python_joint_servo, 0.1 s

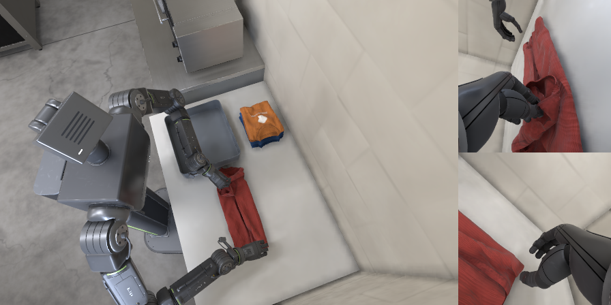R joints 8 47 -39 100 7 -25 40, 506 -219 71, 33 11 -94, 89 29 35, 32, tips 13 17 105, 18 61 105, 3 61 105, -11 62 102, -23 64 92. L joints 15 40 -73 114 -18 -47 29, 370 63 36, 42 14 -90, -56 82 -13, 0, tips 11 -36 105, 18 -43 106, 2 -39 106, -11 -39 103, -23 -40 92. Torso joints 847. Base. Camera 443 -279 1208, -4 40 -92, 100 -1 -5
right.servo_j([0.136, 0.812, -0.675, 1.752, 0.127, -0.439, 0.705])
right.gripper.move(0.032)
right.move_thumb(0.013, 0.017, 0.105)
right.move_index(0.018, 0.061, 0.105)
right.move_middle(0.003, 0.061, 0.105)
right.move_ring(-0.011, 0.062, 0.102)
right.move_little(-0.023, 0.064, 0.092)
left.servo_j([0.262, 0.701, -1.271, 1.983, -0.316, -0.812, 0.513])
left.gripper.move(0.000)
left.move_thumb(0.011, -0.036, 0.105)
left.move_index(0.018, -0.043, 0.106)
left.move_middle(0.002, -0.039, 0.106)
left.move_ring(-0.011, -0.039, 0.103)
left.move_little(-0.023, -0.040, 0.092)
torso.move(0.847)
base.move(0.000, 0.000, 0.000)

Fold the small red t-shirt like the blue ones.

right.move_thumb(0.012, 0.017, 0.104)
right.move_index(0.018, 0.062, 0.106)
right.move_middle(0.003, 0.062, 0.105)
left.servo_j([0.262, 0.701, -1.271, 1.983, -0.317, -0.812, 0.513])
left.gripper.move(0.008)
left.move_thumb(0.013, -0.025, 0.104)
left.move_index(0.018, -0.055, 0.106)
left.move_middle(0.002, -0.055, 0.106)
left.move_ring(-0.011, -0.056, 0.103)
left.move_little(-0.024, -0.059, 0.093)
